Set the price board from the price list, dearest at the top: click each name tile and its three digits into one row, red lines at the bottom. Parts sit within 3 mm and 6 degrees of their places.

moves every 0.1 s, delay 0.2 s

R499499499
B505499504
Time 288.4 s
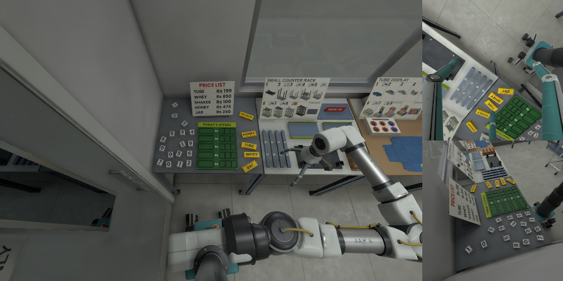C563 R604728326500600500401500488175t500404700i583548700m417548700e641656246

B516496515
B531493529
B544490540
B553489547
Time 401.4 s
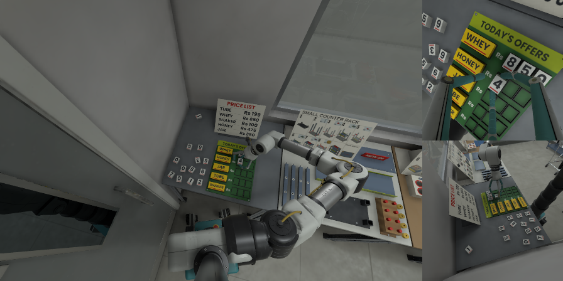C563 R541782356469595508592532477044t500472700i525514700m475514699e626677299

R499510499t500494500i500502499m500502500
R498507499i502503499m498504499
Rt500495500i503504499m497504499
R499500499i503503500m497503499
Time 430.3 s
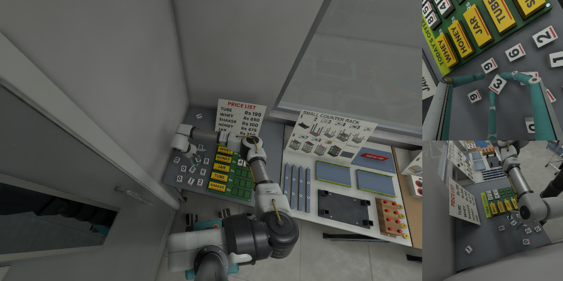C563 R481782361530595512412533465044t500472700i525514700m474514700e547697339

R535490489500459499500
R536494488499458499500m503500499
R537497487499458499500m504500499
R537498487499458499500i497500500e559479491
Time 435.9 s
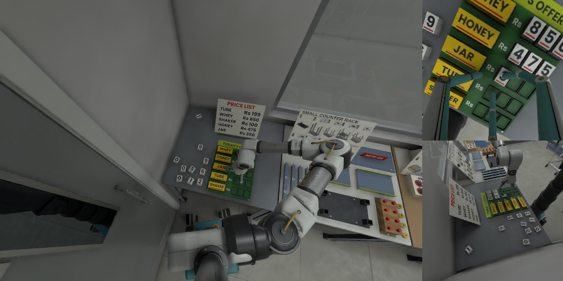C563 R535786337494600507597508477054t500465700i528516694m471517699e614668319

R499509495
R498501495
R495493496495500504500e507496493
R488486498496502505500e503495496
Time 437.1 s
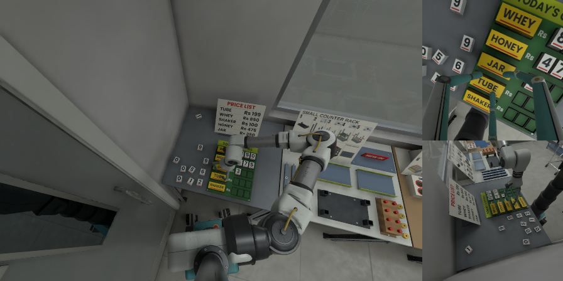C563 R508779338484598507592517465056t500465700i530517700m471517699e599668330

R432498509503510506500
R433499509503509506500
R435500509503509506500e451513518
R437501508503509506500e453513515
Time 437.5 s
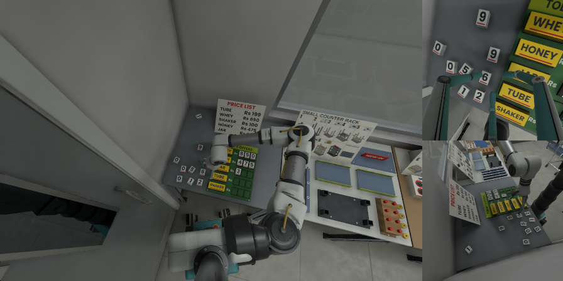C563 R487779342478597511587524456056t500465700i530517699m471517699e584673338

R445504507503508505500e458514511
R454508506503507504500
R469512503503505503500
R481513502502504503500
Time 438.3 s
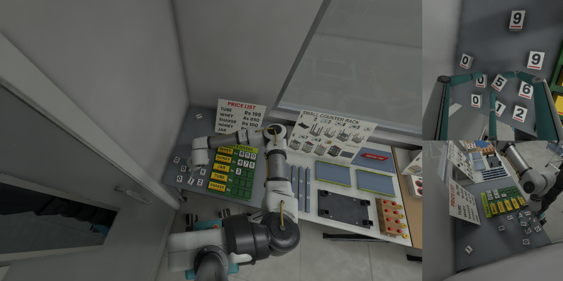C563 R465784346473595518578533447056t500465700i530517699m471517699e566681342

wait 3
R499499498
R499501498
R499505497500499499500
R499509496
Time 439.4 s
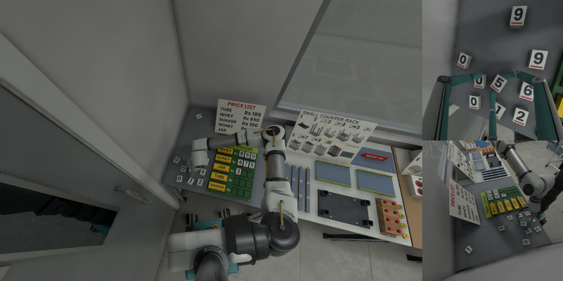C563 R465787345473595518579532448056t500465700i530517699m471517699e565684342

R500502498
R501500498t500505499i496498500m504498500
R501497498t500505499i495497499m505497499
R500492499t500516496i481489495m519489495
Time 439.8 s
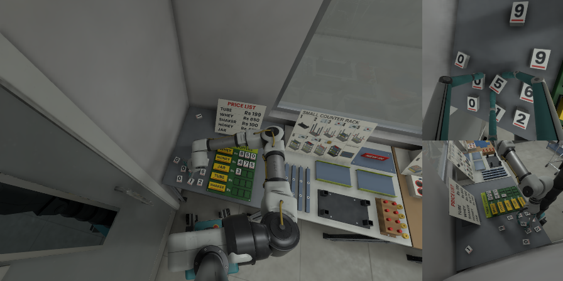C563 R465789345473595518579532448047t500471700i527515699m474515699e565684341

R500486499t500526492i468482488m532482488
R504478499500499500500t500495502i499502501m500502501
R513471498500497500500t500484504i501507501e520479500
R529471496500495500500t500479506i501509502m498509502e535475496
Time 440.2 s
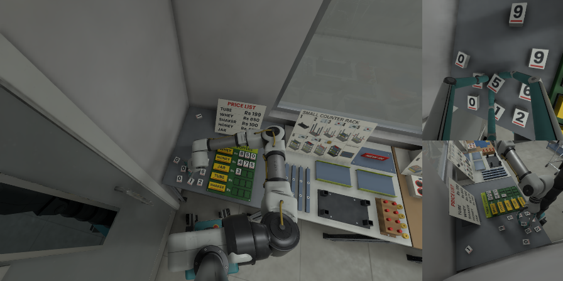C563 R465787345473595518579532448026t500491694i524506698m477506698e566683342

R547477495500493500500t500494501i499505501m501505500e551475489
R561485494500493500500t500500499
R569492493500492500500t500502499
R572496492500492500500i497500499
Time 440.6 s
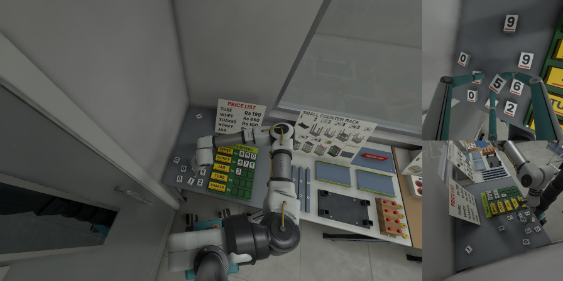C563 R475778344472595517582533452048t500470700i526516700m475516700e580675339

R572498493500491500500m502499499e570484461
R573499492500491500500i497499499e568484455
R573499493500491500500i497498499m503498499e564483451
R573499493499492500500m503498499e563485445
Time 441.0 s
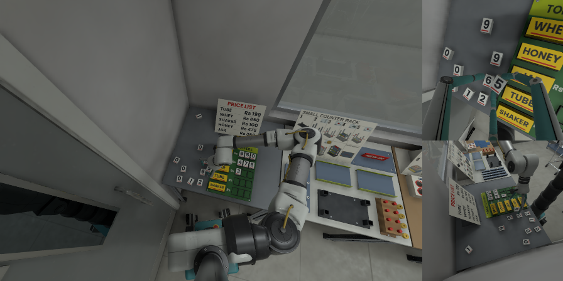C563 R497777342470594514585533460047t500472699i525517700m474517700e602670328

R573499493499492499500i497498499m503498499
R571498493500492499500i497498499m503498499
R569499492500492500500i497498499m503498500
R564500493500492500500m504498500
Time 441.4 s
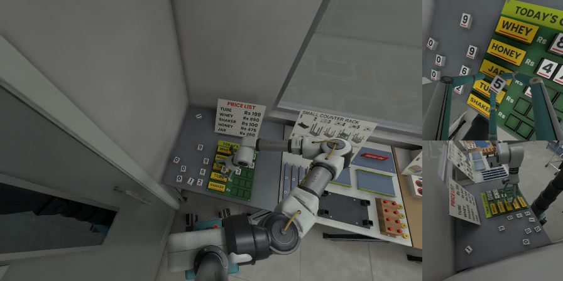C563 R521777341469595511589533468045t500472699i525515700m475515699e620666311

R556503494500493500500
R543506496
R530509497500496499500
R517509498
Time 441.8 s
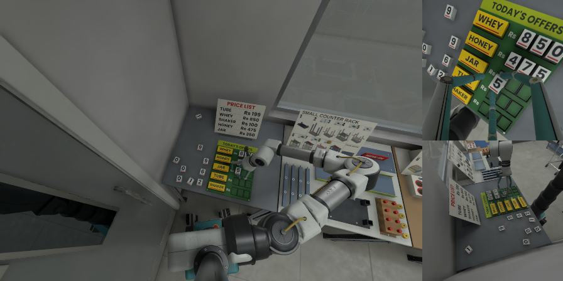C563 R540778339468594509591533475044t500472699i525514699m475514700e631665294

R508508498i496499499m504499499
R502505498500499500500i496499500
Rm505499499
hold
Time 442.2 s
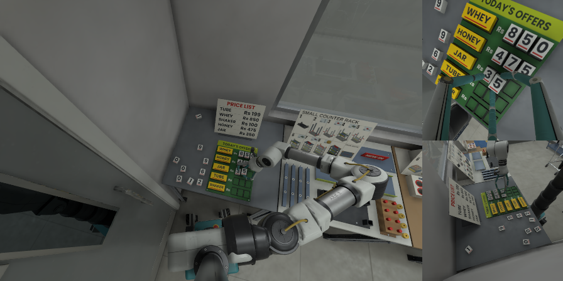C563 R546781338469595508592532477044t500472699i525514699m475514700e632666291

Ri495499499
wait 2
R499503499
R499507498500499500500
R499510498i495499499m505500499
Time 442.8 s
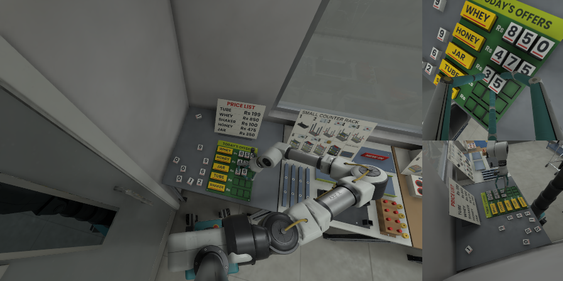C563 R546782338468595508592533478044t500472699i525514700m475514700e632666291

R499511498t500497500i498501499m502502499
R499508498t500494500i501503499m499504499
R499505499i502504499m498504500
Ri502504499m497503500
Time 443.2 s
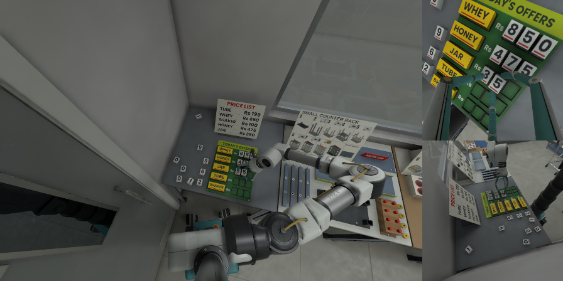C563 R546785338468595507592533478046t500470699i525514699m475515699e631667293

R499498499500500499500i503502500m497501500
R497490499499500495500i503500501m497500500e498494506
R495483498498500491500i502499501e494491513
R490485490497500488500e490490521
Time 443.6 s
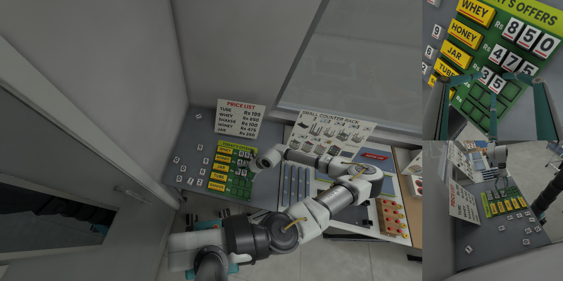C563 R546786338469595507592532478055t500466699i528518699m472518699e631667293

R487491482497500486500
R488498480497500485500
R490503484497500486500
R493509490498500490500
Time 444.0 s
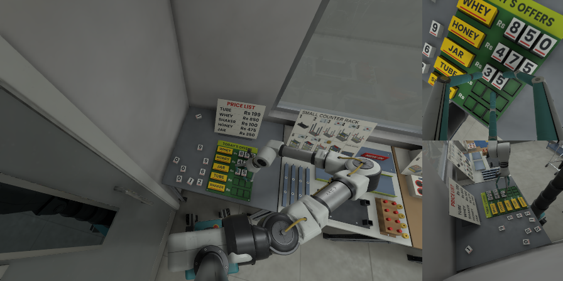C563 R544782335480598504595520478056t500466699i530517699m471518699e626665302

R496515494
R498519496
R499522496499500499500
R499521496
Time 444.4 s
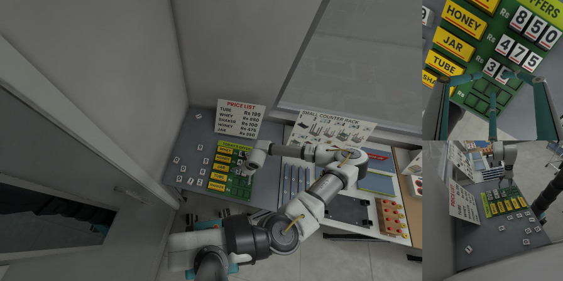C563 R544785332491600503597510477056t500466699i529517698m471518699e622666309

R499519496i501500505
Ri503501507
Ri504501509
Ri504501510
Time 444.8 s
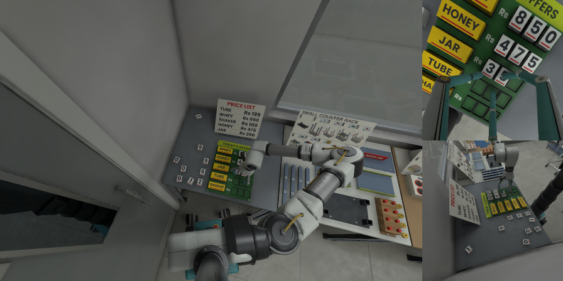C563 R544786334494600505597507477054t500466699i528517693m471518699e621667312

Ri505501511
R499515495
R499508495i506501510
R498500495i505501509
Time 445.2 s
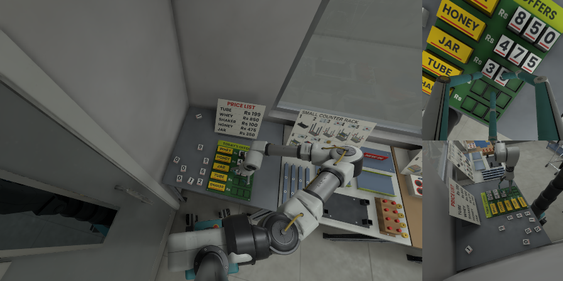C563 R544786335494600506597507477054t500466699i527516695m471518699e621666312

R494492496i505501508
R487486497496499505500
R473485501497499505500i504501502e494496508
R458485505499498505500i502499499e483497521
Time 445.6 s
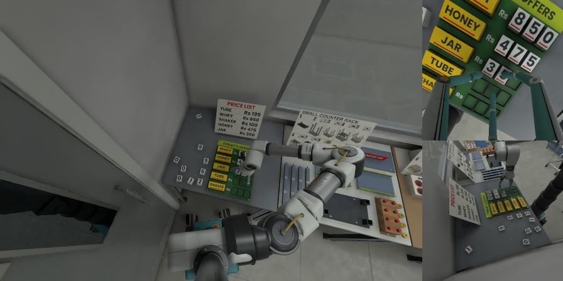C563 R543783333494600504597507477056t500466699i530518703m471518699e621666310

R445489507500498505500i499500496e471499533
R437493508501498505500i498500495e465503537
R433497509501498505500e459506539
R431498509501498505500e456510537
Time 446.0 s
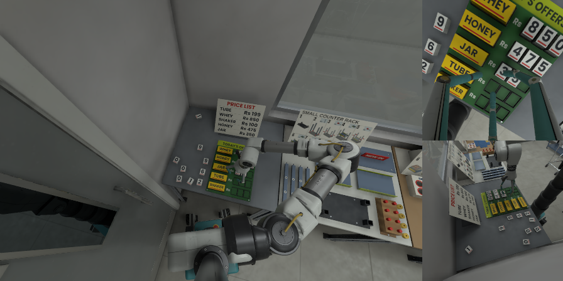C563 R530779334488599503597512479057t500466699i531517702m471518699e613665319

R431499509501498506500e454510534
R431499509501498506500
R431498509501498506500
R431498509501498505500
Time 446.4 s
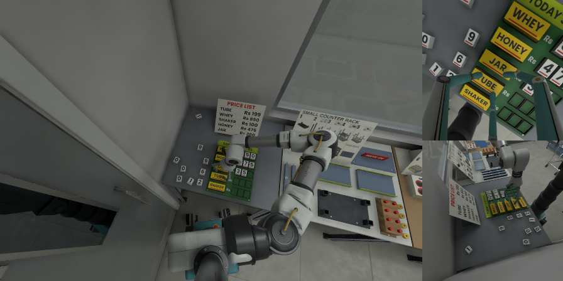C563 R509779337483598503597517481056t500466699i530517699m471518699e598667331

R431499509501498505500
R431499510501497505500e451511520
R431499509501497505500e451509518
R431499509501498506500
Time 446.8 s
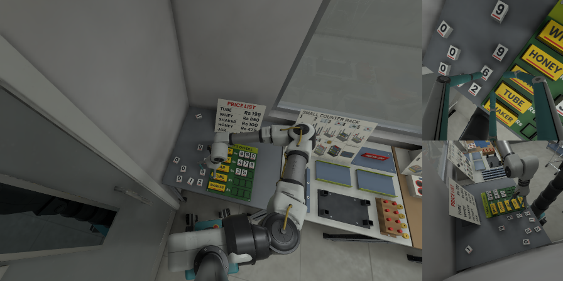C563 R487779340478597503596522484056t500466699i530517699m471518699e582671339

R433500509502498505500
R436501509502498505500
R444504507501498505500
R454509506
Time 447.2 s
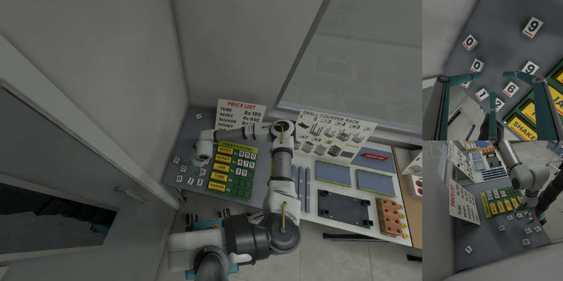C563 R466779344473596504595528486056t500466699i530517699m471518699e565675343

R468512504501499503500
R481514502
R490511501501500502500
R496507499
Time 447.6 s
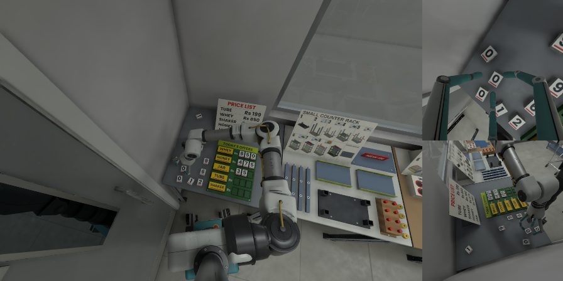C563 R453782346469595504594531488056t500466699i530517699m471518699e557680344

R498504499
hold
hold
hold
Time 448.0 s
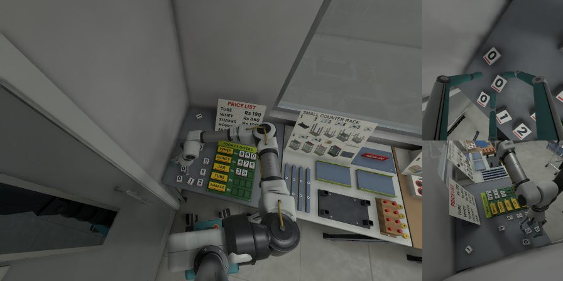C563 R451784346468595504594533488056t500466699i530517699m471518699e556681344

hold
R500501497500499500500
R500502496
R500505496
R499507497
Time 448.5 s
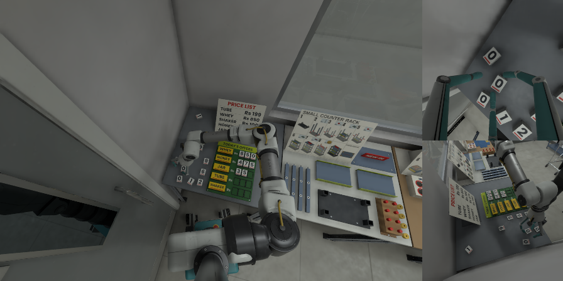C563 R451785346468595504594533489056t500466699i530517699m471518699e556682343

R499509498
R499509499
R499507499
R499505498t500502500i498499500m501498500
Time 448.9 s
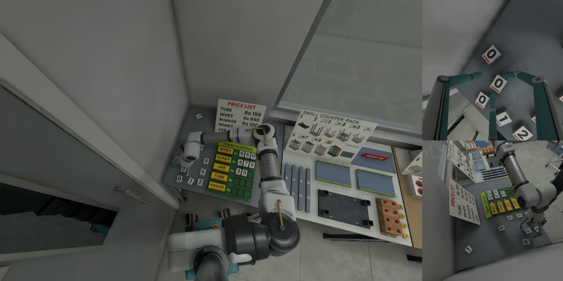C563 R451787345468595504594533489056t500466699i530517699m471518699e556683343

R500502498t500505500i496498500m503497500
R501500498
R501498499t500504500i496498500m504498500
R500495499t500505499i493496499m507497499
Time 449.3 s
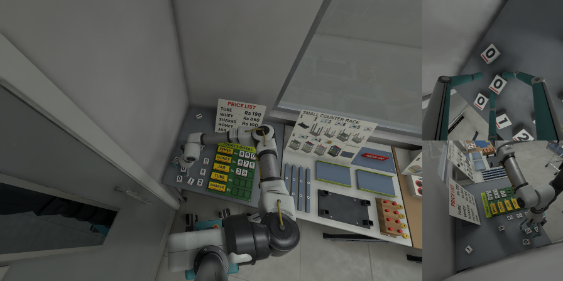C563 R451789345468595504594533489049t500470699i527516699m473515699e556684343

R500489499t500519494i476486492m524486492
R501483499t500532488i460477482m540477482e505488502
R509475498t500494502i500503501m500503501e511480503
R520470497500501500500t500481506i502508502m498508502e524478501
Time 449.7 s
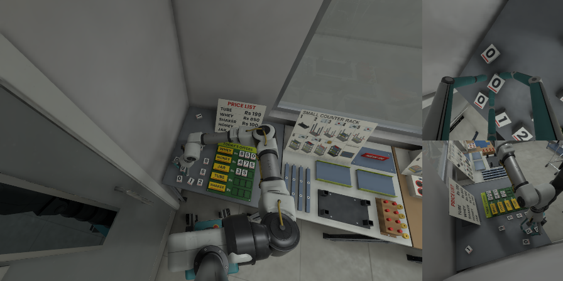C563 R451786345467594504594533489026t500490693i523506698m477505697e557682343

R538473496500502500500t500478507i502509502m498510502
R554480494t500494502i499506501m500507501
R566489493500502499500t500501500m501505501
R571494492500502499500
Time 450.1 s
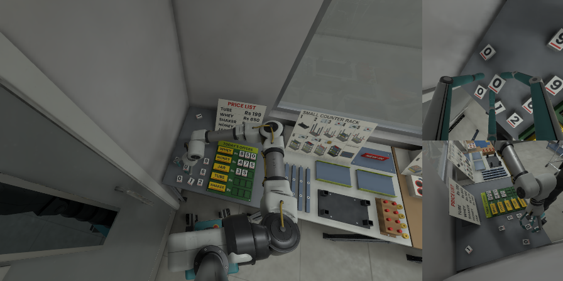C563 R461779345467594504594533488048t500469700i526515700m474515700e567676343

R572497492500502499500i498500500m502500500e568487476
R572498492500502500500m502499500
R572499491500503500500i498498499m503498499
R572499491m503497499
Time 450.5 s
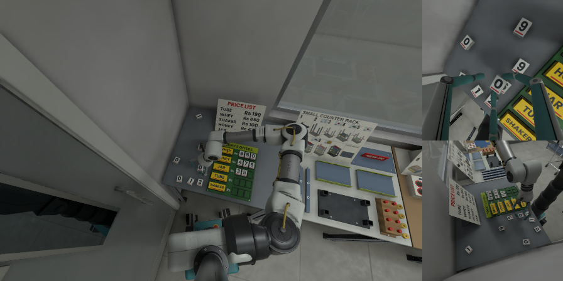C563 R484777343468594506593533486047t500472700i525517701m474518701e588672336

R573499491499502499500i497497499m503497499
R573499491499502499500m503497499e562488451
R573499491499502499500i497498499
R572499492500503500500i497498499m503498499
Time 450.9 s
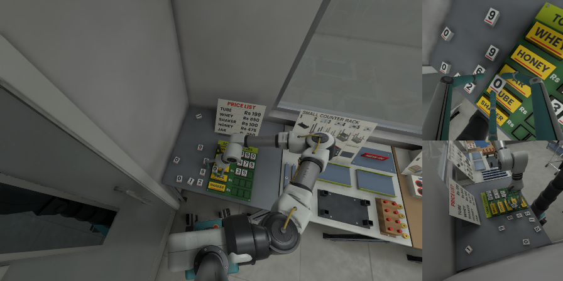C563 R510777340468595506593533483045t500472700i525515700m475515700e608670323

R572499491
R572499492500503500500i497499499m504499499
R571499491i496499499
R568500492500502499500
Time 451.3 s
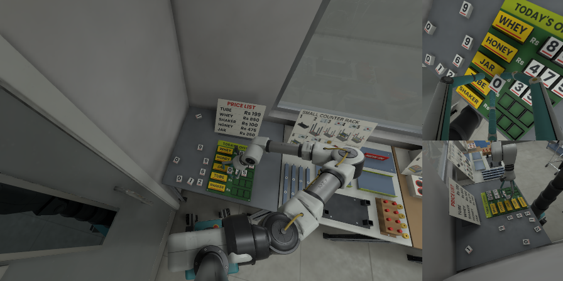C563 R530777339468594507592533480044t500472700i525514700m475514699e625667304

R560501493500502499500
R550504494
R536507495
R524509497500501500500i496499499m504499499
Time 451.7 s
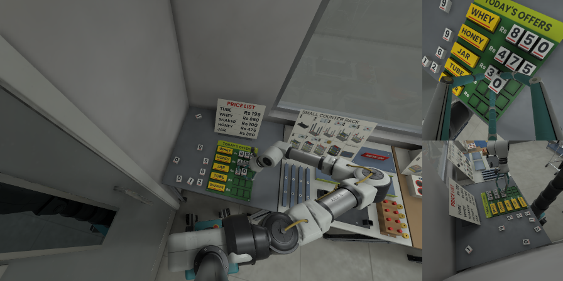C563 R549778337468595508592533478044t500472700i525514699m475514699e634666286

R512508498m505499500
R505506499
Ri495500500
hold
